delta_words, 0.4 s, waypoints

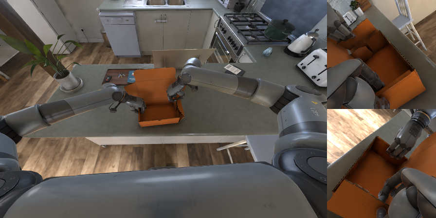R 76 524 401, 25 97 2, -97 25 -2, 0, tips 17 31 108, 24 47 108, 6 45 63, -13 42 57. L -150 588 358, 0 100 0, -99 0 -16, 3, tips 17 -36 123, 24 -55 125, 6 -56 124, -13 -57 121. Base. Head -4 57. Camera 650, 0 84 54, 100 0 0

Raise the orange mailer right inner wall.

R left 8 tipright 1t502513494i499489491m500500500r500501500 L down 6 tipaway 0 close 3t507462479i498523488m500508497r500507497
